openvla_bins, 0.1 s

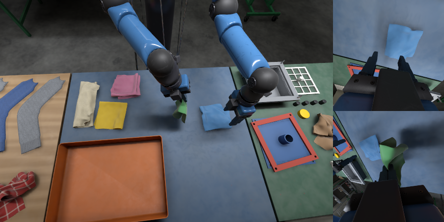R 68 -52 604, 38 36 85, -93 15 35, 6. L 270 20 630, -4 48 87, -13 -87 47, 60. Base. Camera 704, 6 -39 -92

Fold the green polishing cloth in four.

134 129 129 129 136 126 0 128 128 128 128 128 128 162 128 128 128
